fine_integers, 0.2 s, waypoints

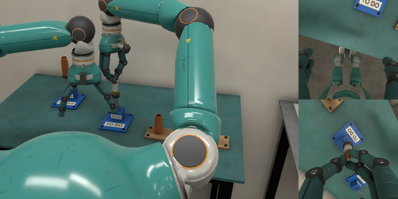R 570 -62 1018, -1 1 -100, -65 76 1, 0, tips 0 -9 145, 12 9 147, -12 1 144. L 410 6 992, 0 0 -100, 0 -100 0, 126, tips 0 75 145, 12 -74 147, -12 -74 147. Base. Camera -417 -122 1502, 86 -5 -50, -5 -100 1
57030,-6183,101848,10835,-29453,-109,0,0,-871,14505,1151,852,14720,-1152,80,14406,40958,561,99241,31413,29,-7,12610,0,7514,14545,1151,-7403,14656,-1152,-7403,14656,0,0,0

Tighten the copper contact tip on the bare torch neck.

56994,-6494,101848,3254,-31232,-118,38,0,152,14048,1151,-91,14357,-1152,-155,14302,40912,547,99260,31413,28,0,12610,0,7514,14545,1152,-7403,14656,-1151,-7403,14656,-7,-2,0
